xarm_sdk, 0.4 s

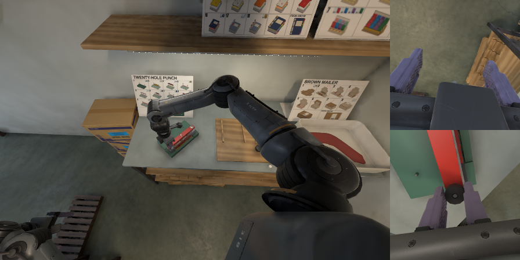R 523 -248 111, 0 0 -100, -97 23 0, 28. L 604 303 151, 0 0 -100, 58 -82 0, 94. Base. Camera 200 -57 810, 31 -44 -85, -82 -57 0
right.set_servo_cartesian([523.5, -248.0, 111.1, -180.0, -0.2, -103.1])
right.set_gripper_position(257)
left.set_servo_cartesian([603.7, 302.7, 150.6, -179.9, -0.1, 35.1])
left.set_gripper_position(850)
base.move(0.0, 0.0, 0.0)

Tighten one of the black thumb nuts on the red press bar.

right.set_servo_cartesian([523.7, -246.6, 111.1, -179.9, 0.0, -158.3])
right.set_gripper_position(169)
left.set_servo_cartesian([603.5, 302.9, 151.0, -179.9, -0.1, 35.1])
